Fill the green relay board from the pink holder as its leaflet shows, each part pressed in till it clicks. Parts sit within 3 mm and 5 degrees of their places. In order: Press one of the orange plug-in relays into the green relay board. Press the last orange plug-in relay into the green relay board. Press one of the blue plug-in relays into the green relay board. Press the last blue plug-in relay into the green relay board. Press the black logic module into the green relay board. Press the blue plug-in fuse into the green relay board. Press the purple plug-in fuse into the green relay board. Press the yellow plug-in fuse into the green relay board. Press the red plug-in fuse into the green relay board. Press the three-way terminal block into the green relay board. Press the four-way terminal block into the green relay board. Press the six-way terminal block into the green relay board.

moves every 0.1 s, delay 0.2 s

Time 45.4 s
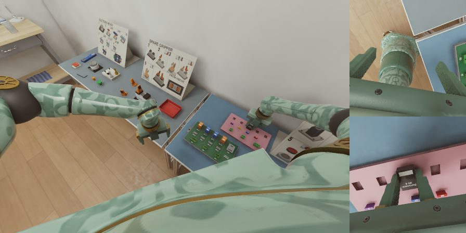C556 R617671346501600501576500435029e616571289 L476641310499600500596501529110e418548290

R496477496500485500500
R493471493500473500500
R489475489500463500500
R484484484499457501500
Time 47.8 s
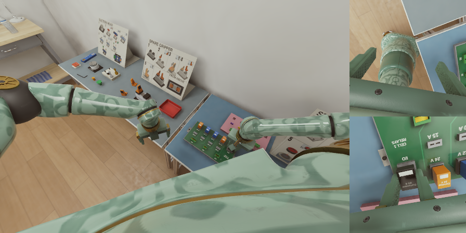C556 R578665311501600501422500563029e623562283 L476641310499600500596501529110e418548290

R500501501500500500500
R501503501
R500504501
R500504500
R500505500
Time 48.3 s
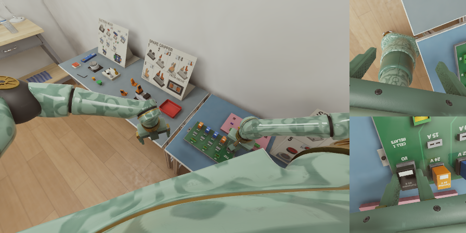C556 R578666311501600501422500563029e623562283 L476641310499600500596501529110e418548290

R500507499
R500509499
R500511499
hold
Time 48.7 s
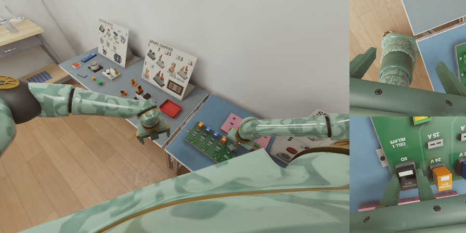C556 R578667312501600501422500562029e623563283 L476641311499600500596501529110e418548290

hold
R500503499500500500500
R500499499
R500498499
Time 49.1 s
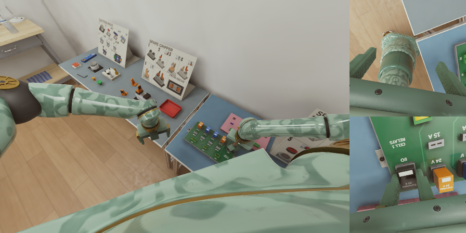C556 R578668312501600501422500562029e623564283 L476641311499600500596501529110e418548290

hold
hold
R500498499500500500511
hold
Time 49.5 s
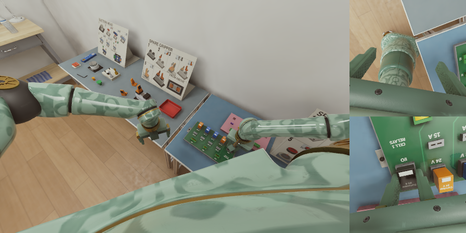C556 R578668311500600501422500562029e623564283 L476641310499600500596501529110e418547290

hold
hold
R500496500
R500491500
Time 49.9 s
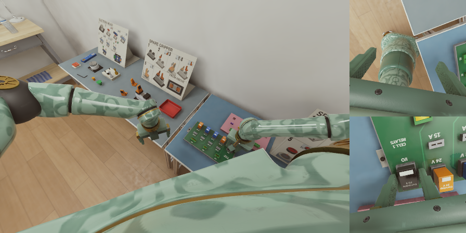C556 R578667311500600501422500562040e623563283 L476641310499600500596501529110e418548290

R502483502500507500500
R505475504500520500500
R509476506500532499489
R513484509500540499500
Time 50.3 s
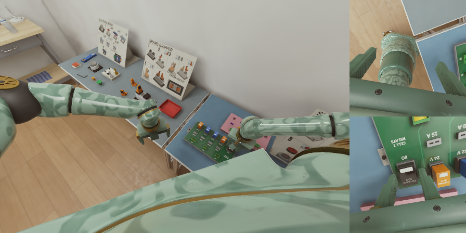C556 R578663311500600501425499566040e624561282 L476641310499600500596501529110e418548290

R516493512500544500500
R518498514500545500500
R518500514500545499500
R518500513500545499500
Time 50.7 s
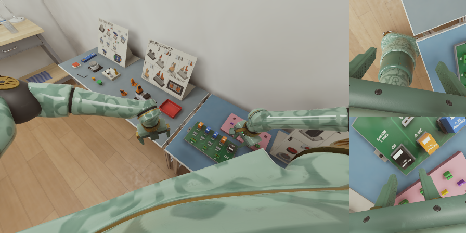C556 R584656315501600501472499596040e626554281 L476641310499600500596501529110e418548290

R518499513500545500500
R518499514500544500500
R518500514501544499500
R518502514501545499500
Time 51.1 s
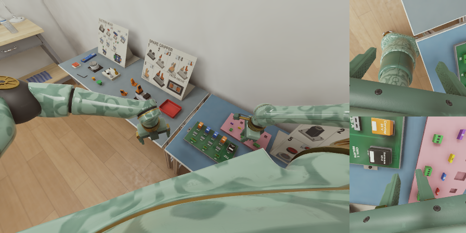C556 R591656321502600501539499592029e627553281 L476641310499600500596501529110e418548290

R518503513500545500500
R517504513500544500500
R517506514501544500500
R516508513501544500500
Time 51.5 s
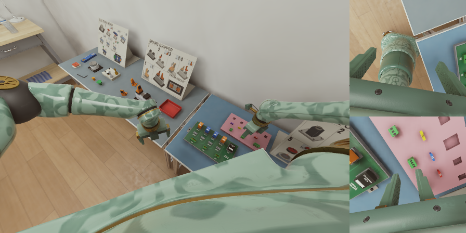C556 R599657327502600500588498547029e626553282 L476641310499600500596501529110e418548290

R515511512501545499500
R514514511501545499500
R511515508501540500500
R506513504501533500500
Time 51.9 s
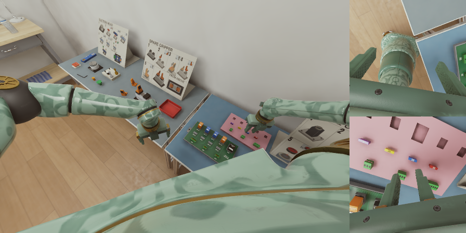C556 R607660333502600500598499481029e625557283 L476641310499600500596501529110e418548290

R503509502501522500500
R501504500501510500500
hold
hold
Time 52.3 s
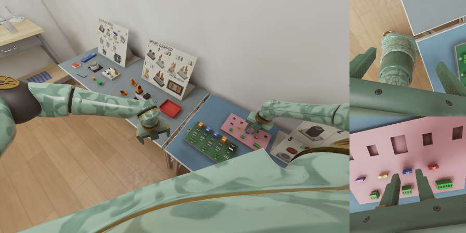C556 R610666335501600501577500436029e623562284 L476641310499600500596501529110e418548290

R500500500
hold
hold
R500505500
R500510500500499500500
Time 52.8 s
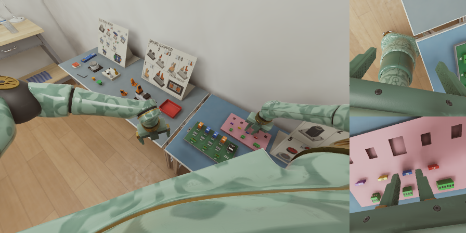C556 R610666335501600501576500435029e623562284 L476641310499600500596501529110e418548290

R500511500
R500509500
R499505500
R500502500
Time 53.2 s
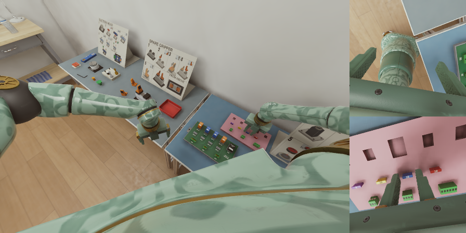C556 R610669336501600501576500436029e621565284 L476641310499600500596501529110e418548290

hold
R500500499
R499500499500500500471
hold
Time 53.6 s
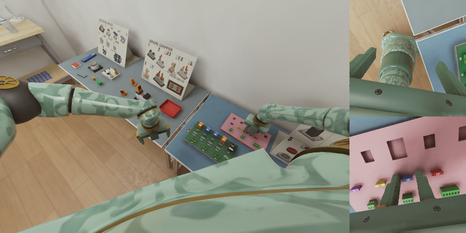C556 R610671336501600501576500436029e621566284 L476641310499600500596501529110e418548290

R500499500
hold
R500498500
R500494500
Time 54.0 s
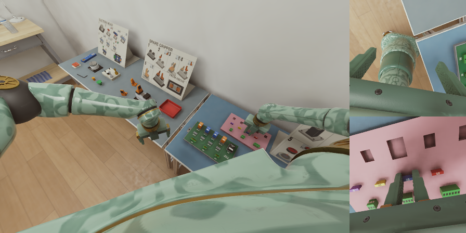C556 R610671336501600501576500436018e621566284 L476641310499600500596501529110e418548290

R499487499
R494478496
R487472493
R474474487
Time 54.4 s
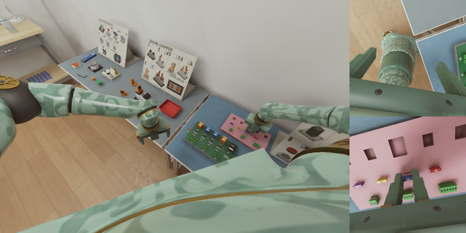C556 R610669336501600501576500435018e622564284 L476641310499600500596501529110e418548290

R462479481
R456484477499499500500
R454489476
R453493476
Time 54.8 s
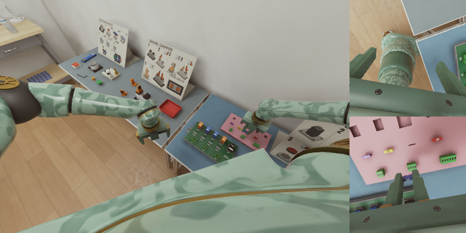C556 R597657329502600502577500436018e625556282 L476641310499600500596501529110e418548290

R453496476500499501500
R453499477
R455504478500499500500e488523508
R462514481500499500500
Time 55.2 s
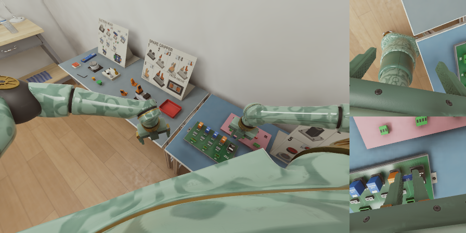C556 R577655319501600502577500437018e624558283 L476641310499600500596501529110e418548290

R470522485
R482521491
R493515496500499500500
R499508498
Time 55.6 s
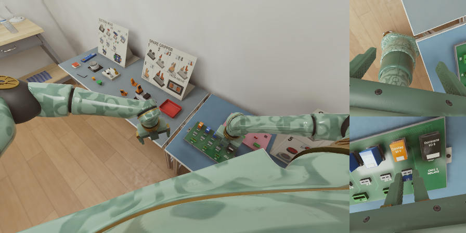C556 R561662312501600501578500437018e619569285 L476641310499600500596501529110e418547290

hold
R500500499
hold
hold
hold
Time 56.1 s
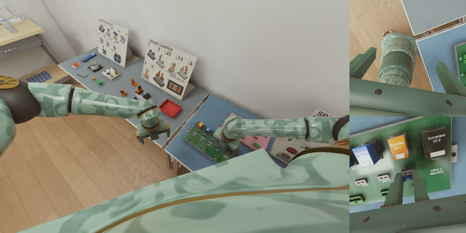C556 R561665311501600501578500438018e617573285 L476641310499600500596501529110e418547290

R500502500
R500504500
R500505500
R500504500
R500505500
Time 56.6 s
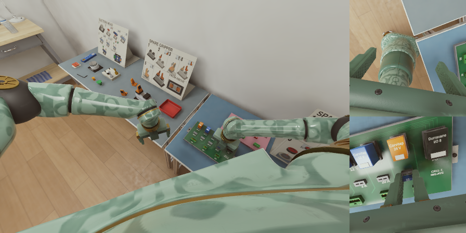C556 R561666311501600501578500438018e616574285 L476641310499600500596501529110e418547290

R500507500
R500508500
R501508499
R501506499
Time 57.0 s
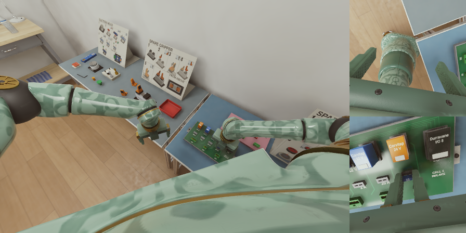C556 R561667312501600501578500438018e616575286 L476641310499600500596501529110e418547290

hold
R501502499
R500500499
R500499499
hold
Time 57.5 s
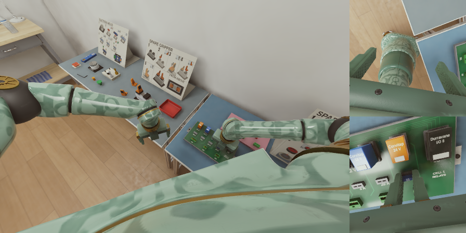C556 R561668312501600502578500438018e616575285 L476641310499600500596501529110e418548290

hold
R500499499500500500511
hold
hold
hold
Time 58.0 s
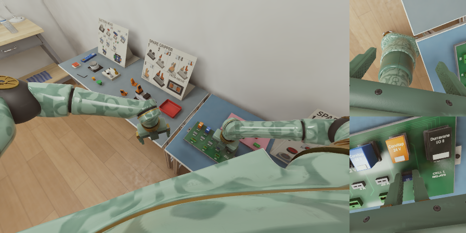C556 R560668311501600502578500438026e616575285 L476641310499600500596501529110e418547290

R501496501
R501490501
R504481505
R509472512500501500500
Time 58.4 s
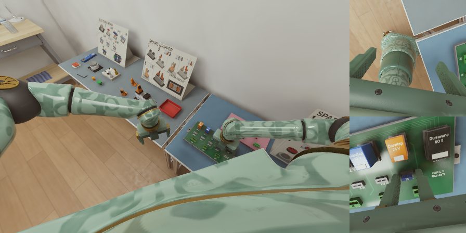C556 R561667311501600501578500438029e616574285 L476641310499600500596501529110e418547290

R518473523
R525483534
R530493541
R532500544500501500500
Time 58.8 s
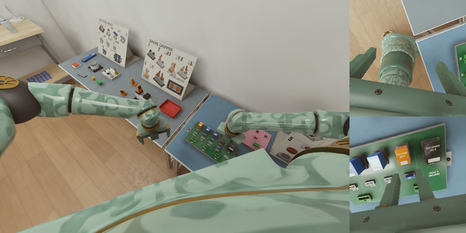C556 R565657317501600502578500437029e620567286 L476641310499600500596501529110e418547290

R532505544
R532509542500501500500
R530513540
R526518536
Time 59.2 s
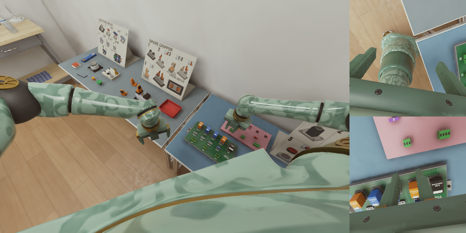C556 R579656335501600501577500437029e619565288 L476641310499600500596501529110e418547290

R519519526501501499500
R510517514
R504511505
R501505501
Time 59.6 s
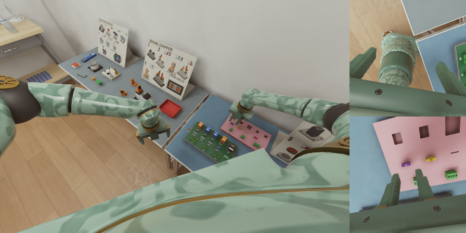C556 R590663350501600500576500436029e613571292 L476641310499600500596501529110e418547290

hold
hold
hold
hold
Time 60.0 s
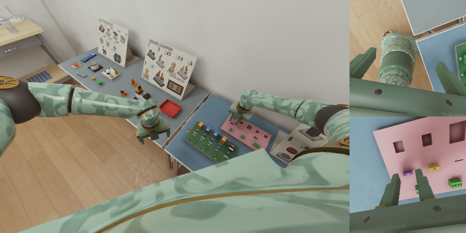C556 R591666352501600501576500435029e611573293 L476641310499600500596501529110e418547290

hold
R500500499
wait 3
R500505499
R500510499
R500511499
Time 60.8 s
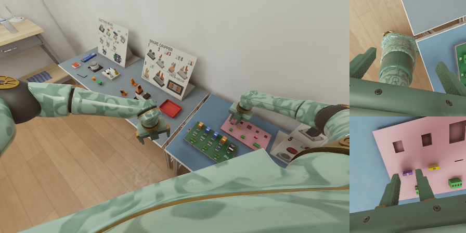C556 R591667352501600501576500435029e611573293 L476641310499600500596501529110e418547290

R500509500
R499506500
R500502499
R500500499
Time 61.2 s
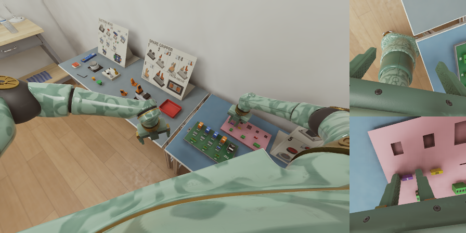C556 R591671351501600501576500435029e609576294 L476641310499600500596501529110e418547290

hold
R500500500500500500471
hold
hold
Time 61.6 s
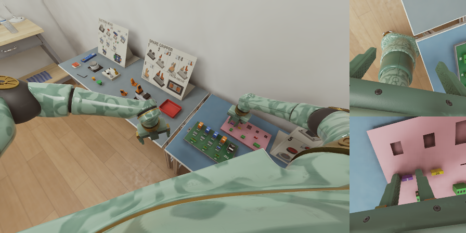C556 R591672351501600501576500435029e609576294 L476641310499600500596501529110e418547290

hold
R500498499
R500493499
R499485499
R495473497
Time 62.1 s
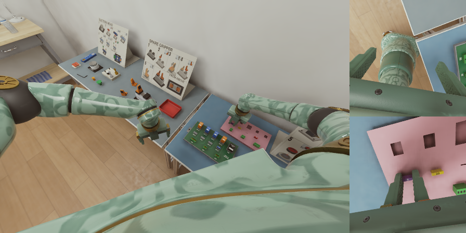C556 R591671351501600501576500435018e609576294 L476641310499600500596501529110e418547290

R488465494
R476465488
R464470481
R457479477499499500500
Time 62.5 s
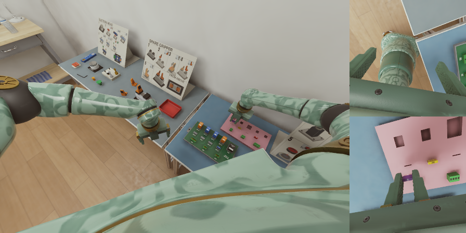C556 R589661350502600502576500435018e614570292 L476641310499600500596501529110e418547290

R453487476
R451494476
R451500475500499501500
R452508475
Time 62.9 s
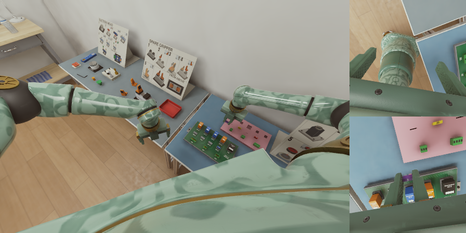C556 R571651341502600502577500436018e615567292 L476641310499600500596501529110e418547290

R454514477500499500500
R460521480
R468525484500499500500e478521504
R481523490
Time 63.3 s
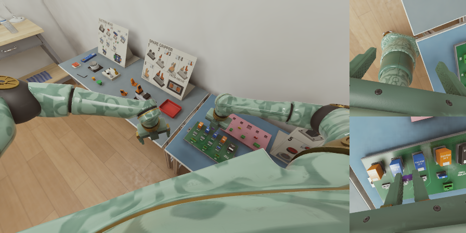C556 R550655331501600501578500437018e608576295 L476641310499600500596501529110e418547290

R492516496
R498508498
R500502499
hold
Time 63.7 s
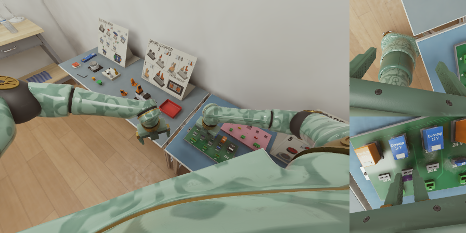C556 R541664327502600501578499438018e600583296 L476641310499600500596501529110e418548290

hold
R500502499
R500504499
R500505499
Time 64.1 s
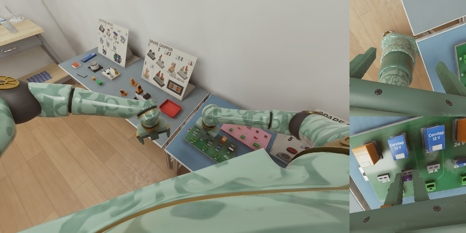C556 R541665327501600501578500438018e600584296 L476641310499600500596501529110e418548290

R500505500
R500506499
R500507499
R500508499
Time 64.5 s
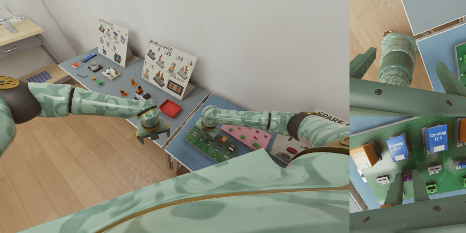C556 R541667327501600501578500438018e600585296 L476641310499600500596501529110e418548290

R500508499
R500506499
hold
R500502499
